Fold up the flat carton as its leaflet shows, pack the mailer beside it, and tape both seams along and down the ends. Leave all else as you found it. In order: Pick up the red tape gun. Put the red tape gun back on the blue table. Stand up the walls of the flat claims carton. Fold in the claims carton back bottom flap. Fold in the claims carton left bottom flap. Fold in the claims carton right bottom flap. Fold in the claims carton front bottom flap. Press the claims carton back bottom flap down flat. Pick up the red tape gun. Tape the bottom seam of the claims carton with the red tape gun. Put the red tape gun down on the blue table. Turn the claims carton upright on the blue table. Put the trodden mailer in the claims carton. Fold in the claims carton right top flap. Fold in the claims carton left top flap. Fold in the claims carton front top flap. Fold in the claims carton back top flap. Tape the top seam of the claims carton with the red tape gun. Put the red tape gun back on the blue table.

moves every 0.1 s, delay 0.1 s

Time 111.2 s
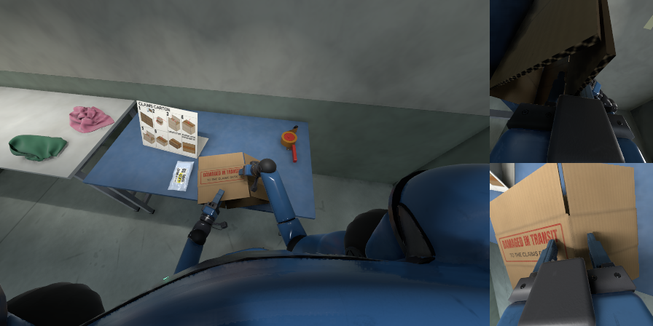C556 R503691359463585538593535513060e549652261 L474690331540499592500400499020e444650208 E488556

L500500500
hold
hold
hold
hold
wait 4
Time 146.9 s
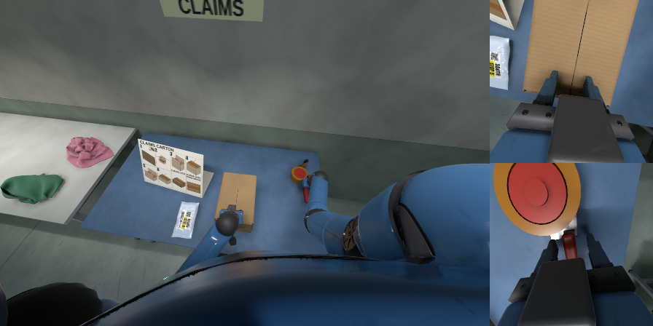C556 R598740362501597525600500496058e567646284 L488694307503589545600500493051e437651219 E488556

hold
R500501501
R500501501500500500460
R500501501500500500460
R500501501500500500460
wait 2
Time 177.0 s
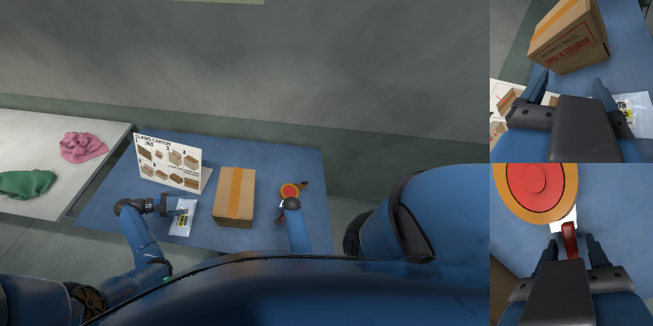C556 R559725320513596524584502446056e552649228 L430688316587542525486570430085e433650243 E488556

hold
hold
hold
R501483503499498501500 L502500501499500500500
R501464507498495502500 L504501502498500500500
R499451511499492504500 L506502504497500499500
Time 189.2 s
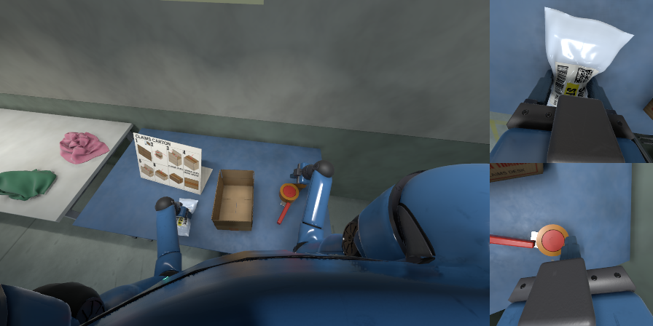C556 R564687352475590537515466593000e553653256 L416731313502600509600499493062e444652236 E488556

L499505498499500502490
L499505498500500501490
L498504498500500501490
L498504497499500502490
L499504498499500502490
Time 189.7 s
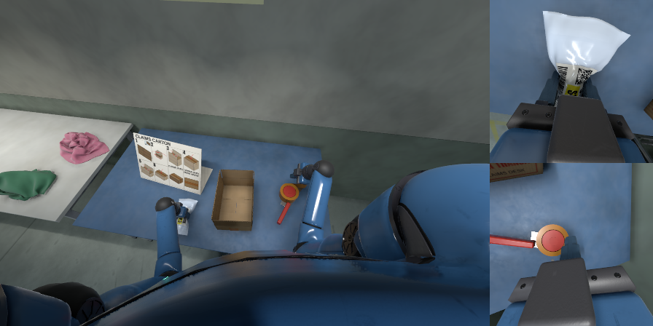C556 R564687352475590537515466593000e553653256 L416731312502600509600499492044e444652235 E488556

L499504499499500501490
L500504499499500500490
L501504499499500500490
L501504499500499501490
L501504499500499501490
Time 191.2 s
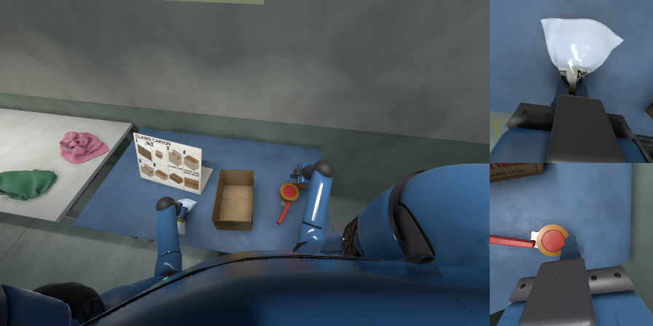C556 R564687352475590537515466593000e553653256 L415731313500600509600500492014e444652236 E488556

hold
hold
hold
hold
hold
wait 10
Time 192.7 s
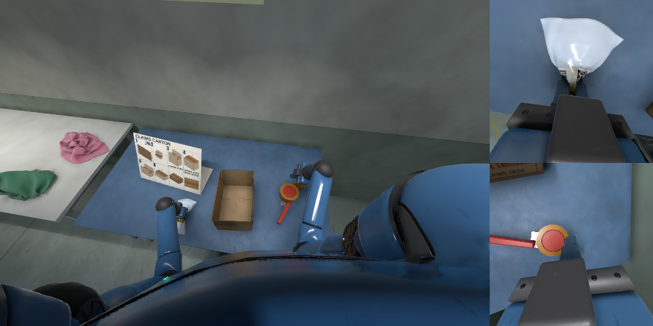C556 R564687352475590537515466593000e553653256 L415731312501600509600500492014e444652235 E488556

hold
hold
hold
hold
hold
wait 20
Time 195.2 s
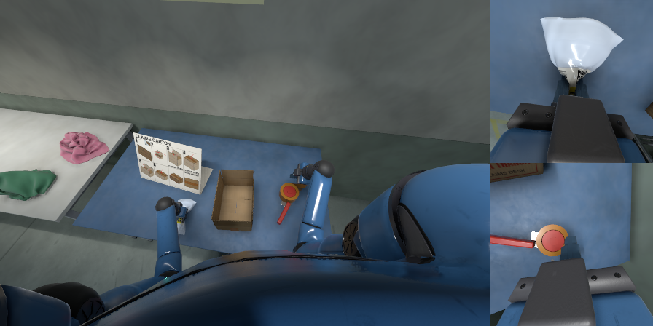C556 R564687352475590537515466593000e553653256 L415731312501600509600500492014e444652236 E488556

hold
hold
hold
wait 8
L501493499
L499481500
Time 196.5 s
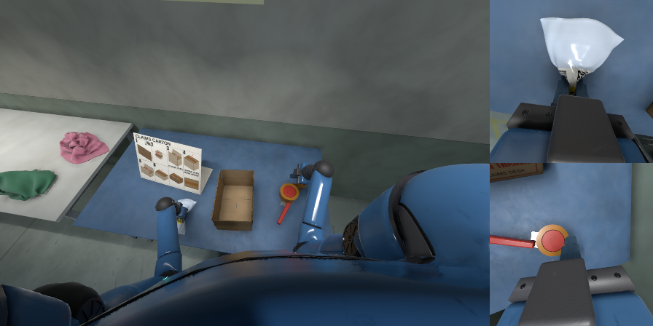C556 R564687352475590537515466593000e553653256 L416731312501600509600500492014e444652235 E488556

L494472507
L490465514
L491456520502499500500
L496450523503498500500
L505448523504498500500
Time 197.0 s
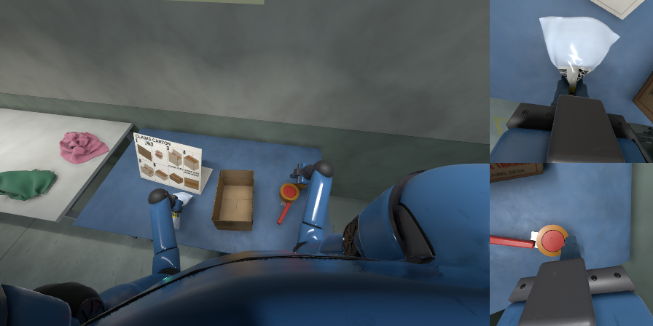C556 R564687352475590537515466593000e553653256 L413714317500599510600500493014e443652238 E488556

L516450520505498500500
L527454517506497499500
L535458514506497499500
L542463512506497499500
L547468509506498498500
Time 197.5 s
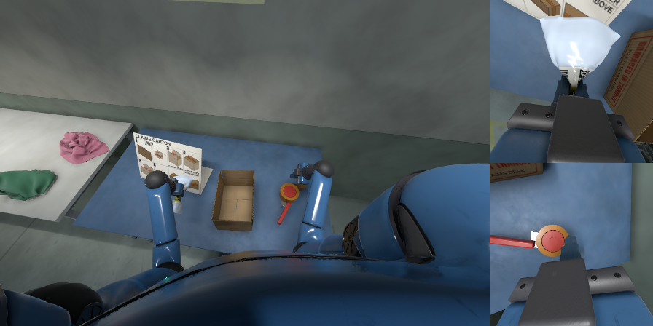C556 R564687352475590537515466593000e553653256 L423688328500598520600501498014e443652242 E488556

L550473506505499498500
L553477504504499499500
L555482503
L556486501
L557489499500501499500
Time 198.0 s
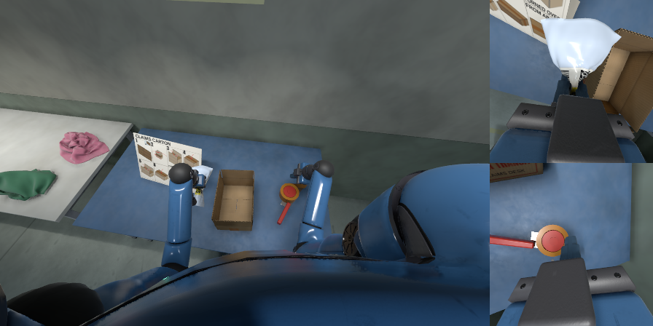C556 R564687352475590537515466593000e553653256 L452673331500596528600500501014e447652243 E488556

L557494498499502499500
R500499500 L557500497497503499500
L554507495496504500500
L541515495496503500500
R500500500 L526520496497503500500
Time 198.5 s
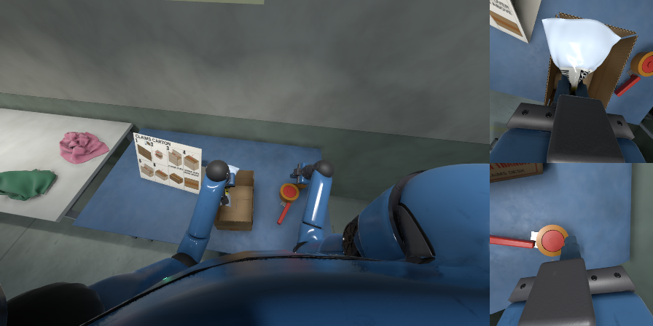C556 R564687352475590537515466593000e553653256 L483671330501597525600500497014e455650250 E488556

L512514498
hold
L499500499500500500500
hold
L500500500
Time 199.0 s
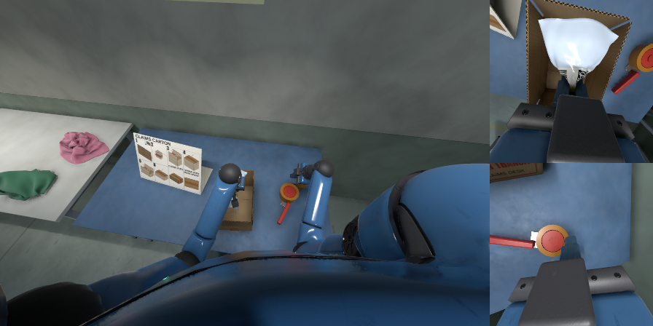C556 R564687352475590537515466593000e553653256 L490677329501598522600500495014e456650250 E488556

hold
hold
hold
hold
L499516498496500500500
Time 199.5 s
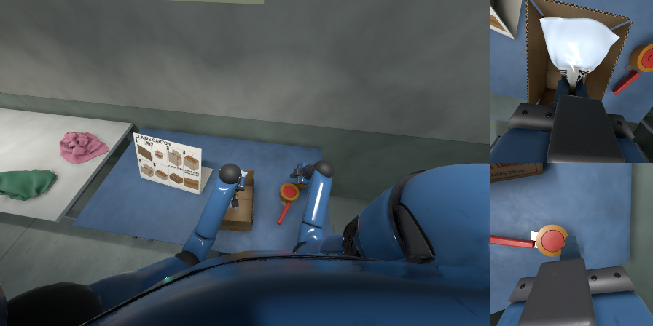C556 R564687352475590537515466593000e553653256 L490677329501598522600500495014e456650250 E488556

L498534496492500500500
L498541497493500500500
L499542498495500500500
L499544499497500501500
L499544499498500500500
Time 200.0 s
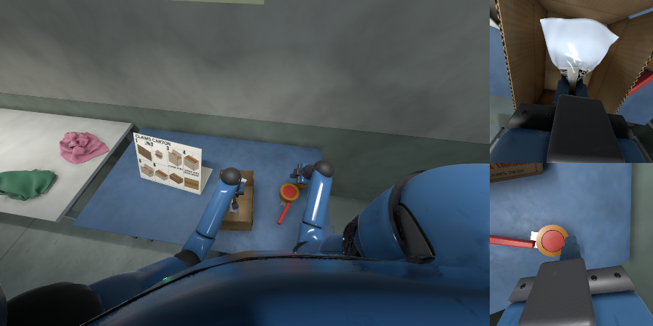C556 R564687352475590537515466593000e553653256 L489694328501599511600500495014e456650250 E488556

L500544499498500500500
L500544500
L500539500499500500500
L500533500
L500526500
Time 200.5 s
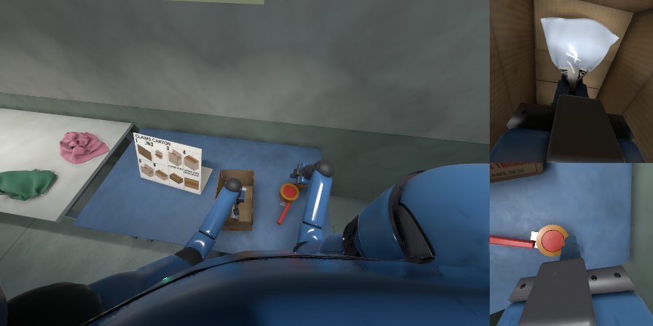C556 R564687352475590537515466593000e553653256 L489719328500600507600501495014e456649251 E488556

L500520500
L500510500
L500502499
hold
hold
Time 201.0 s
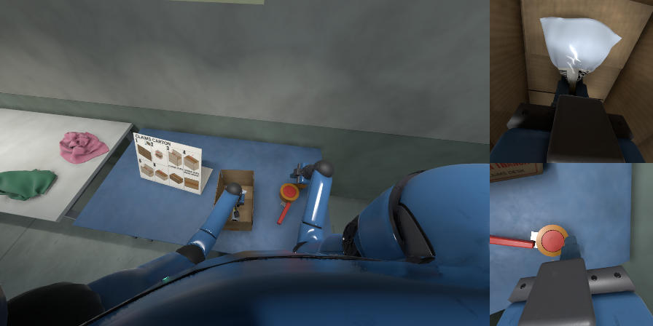C556 R564687352475590537515466593000e553653256 L489728328500600507600500495014e457649253 E488556

L500500500500500500540
L500500500500500500540
L500500500500500500540
L500500500500500500540
L500499500500500500540
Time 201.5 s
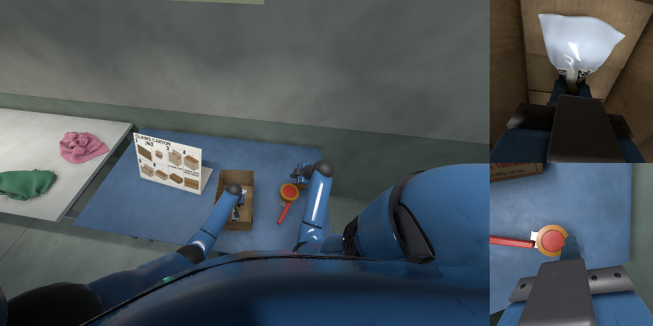C556 R564687352475590537515466593000e553653256 L489729328500600507600500495034e457649253 E488556

L500499500500500500524
hold
hold
hold
L500486500501500500500
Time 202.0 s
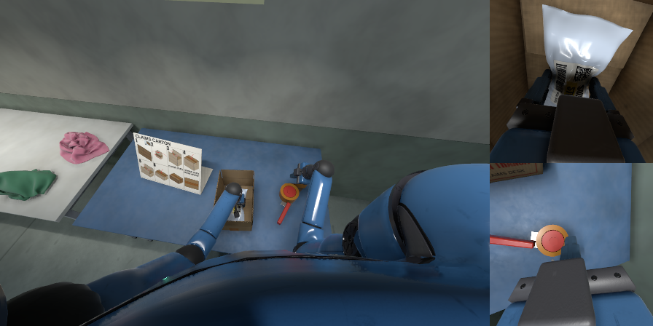C556 R564687352475590537515466593000e553653256 L489728328500600507600500495076e457649253 E488556

L500463500502500500500
L500450500503500500500
L500447499503500500500
L500447500503500500500
L500447500503500500500
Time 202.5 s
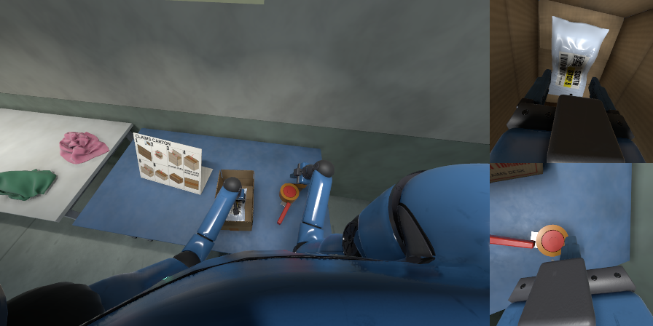C556 R564687352475590537515466593000e553653256 L489709328501599511600500495075e455650248 E488556

L501448500503500500500
L501448500503500500500
L500461500
L500483500
hold
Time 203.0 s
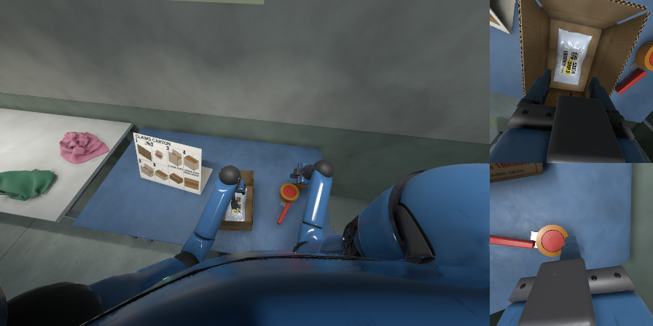C556 R564687352475590537515466593000e553653256 L489682327501599517600500495075e456650249 E488556

hold
R497500501500499501500 L499500499501502501500
R484501501500497504500 L498496495503510502500
R468501503500495508500 L496492490505519502507
R456497507501491513500 L493491486506526503500
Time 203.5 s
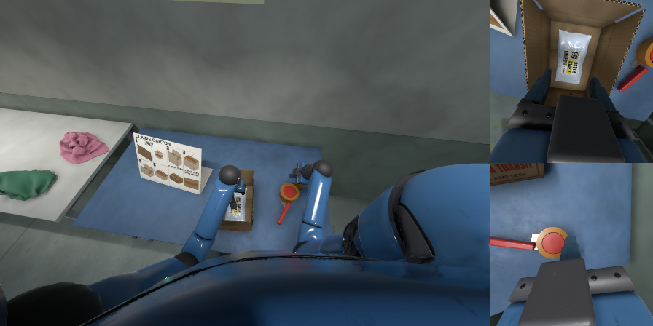C556 R561687352472589536514467593000e553652256 L489680327501598519599502488075e455650248 E488556

R449493511502488516500 L492492484507530504512
R448492513501488515500 L492493484508531504500
R448491514500490513500 L492494484509532504517
R449490516499493508500 L492495484509532505500
R451491516497496502500 L493496482508531505500
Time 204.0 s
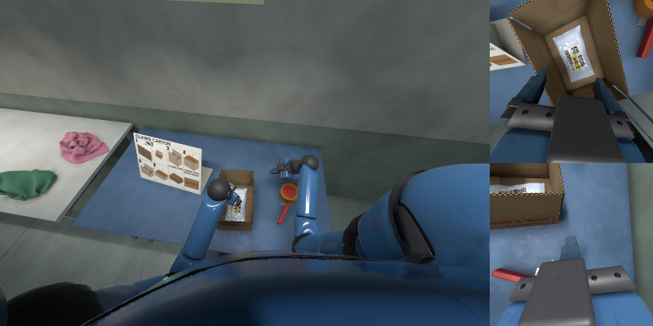C556 R534685358444578529504468595000e554652263 L485676318508595531577514438092e448652234 E488556

R452493515494499496500 L493496481508531505500
R453494515491503490500 L493497480509532506500
R455496513489507484500 L495500478509532506500
R458499510489509481500 L498502476508531506500
R465502505492507484500 L500504477507526505500
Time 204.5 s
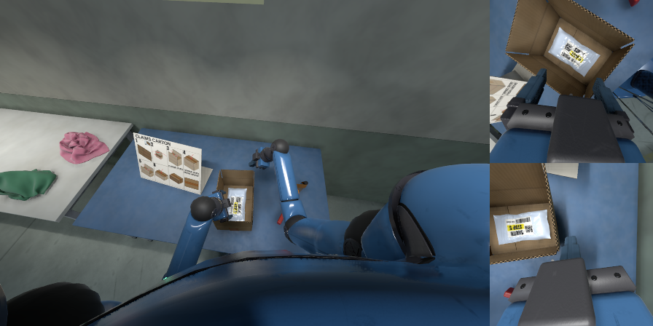C556 R507681367455588518503481598000e547648279 L481674307520590538525533409092e441652217 E488556

R475504500495505490500 L502505480505520504500
R488503499498503496500 L503503488503511502500
hold
R501500500500500500500
hold
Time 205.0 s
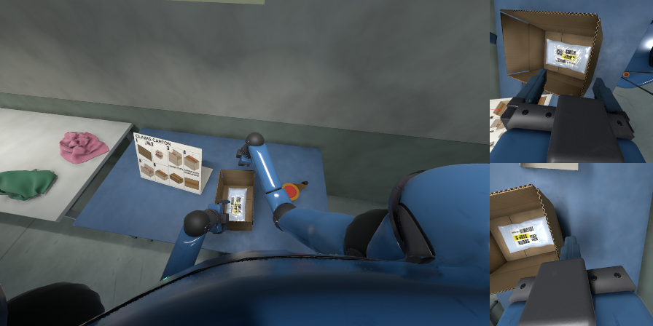C556 R496683368472595514509489599000e539645287 L482676299526589538495541409092e437649207 E488556

R500502499 L501503500
R503514498 L503515500
R507524496499500500500 L506525501
R505515490 L505516508500501500500
R502501485 L503502516
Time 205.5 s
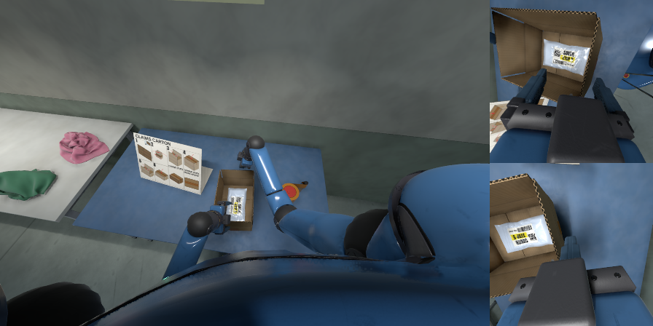C556 R497689367473595513509490599000e540646285 L484682299526589538495541409092e436649207 E488556

R500499482499499500500 L501497520
R499501482497499501500 L501498520499500500500
R498505481496499501500 L501501522498499501500
R498509481495498500500 L502505525496499502500
R498513481494498500500 L502510526493498504500
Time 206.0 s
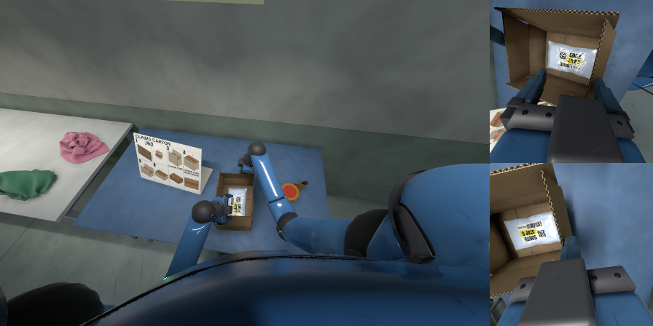C556 R497690358472595510508493599000e542648279 L484683310526590536494539408093e441652217 E488556

R499517482494498500500 L501514525490498505500
R499521485494498500500 L502516522490498505500
R499523489494499500500 L502517519491499506500
R499523493496499501500 L502520516492499506500
R500522496498499501500 L501523514492499505500
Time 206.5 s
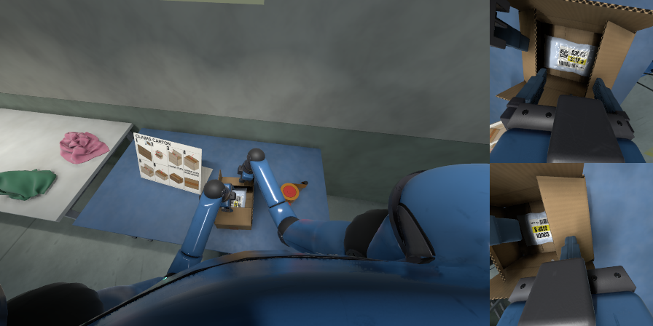C556 R497698349472596499505503600000e542649276 L485691322516597520494521402093e449652237 E488556

R500517498499500500500 L501525511491499505500
R500512500 L501527508490499506500
R500509500 L501526505491500505500
L500524503494500503500
R500503501 L500520501497500502500
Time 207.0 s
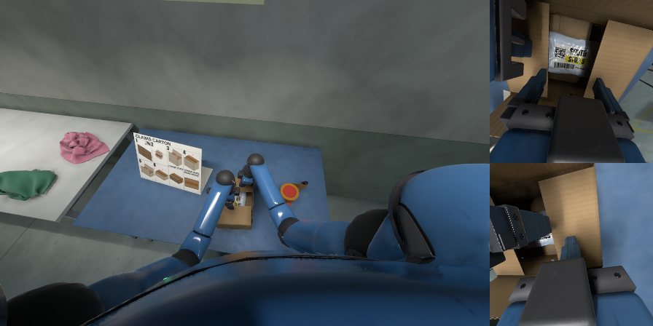C556 R497706347471596496504505600000e543649275 L485704327505600502494502400092e454650251 E488556

L500514500
L500508499
hold
hold
hold
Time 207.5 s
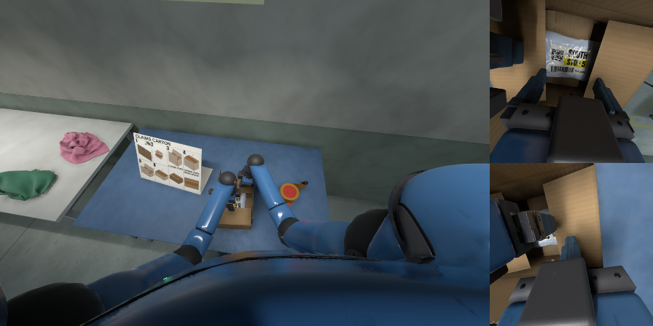C556 R497706348471596497504505600000e543649275 L485710327503600499494499400093e455649253 E488556

R506483497500500501500
R512466493500500503514
R517457489501501506509
R520453486502502509533
R524454482503502515500
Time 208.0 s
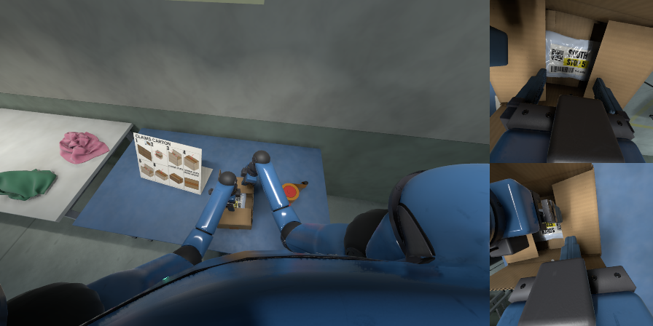C556 R501694345466594498505504600000e546650271 L485711327503600499494499400093e455649253 E488556

R528461479504502521540
R532483475504502522540
R532506472503501518540
R524519474501500507537
R514523480499498496500
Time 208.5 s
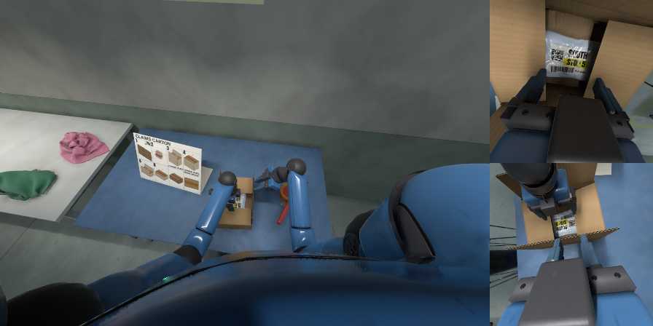C556 R517680333437577506508499600043e552653251 L485711327503600499494499400093e455649253 E488556

R499515490498498495500
R487504498
R483500501
R483500502
R482503501
